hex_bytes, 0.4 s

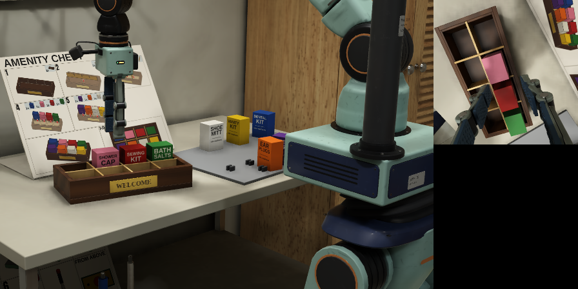R -221 395 1581, -1 100 1, -42 -2 91, 53. Base. Camera 1389, 1 26 96, 100 -2 0

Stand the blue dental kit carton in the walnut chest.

3F29DE80680A805A3598F800800800
